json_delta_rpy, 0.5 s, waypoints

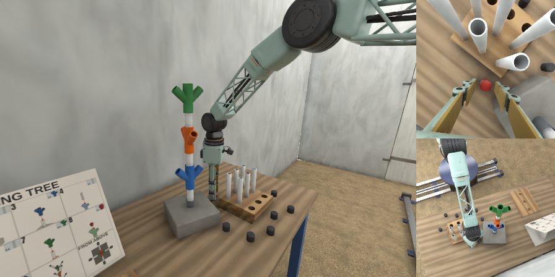R 1028 -140 46, -1 0 -100, -50 87 0, 58. Camera 511 494 534, 63 -73 -27, -75 -66 1

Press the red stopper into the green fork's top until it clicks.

{"arm": {"position": {"x": 0.2, "y": 0.2, "z": -2.6}, "rotation": {"roll": 0.0, "pitch": -0.3, "yaw": 0.0}, "grip": 0.10}}
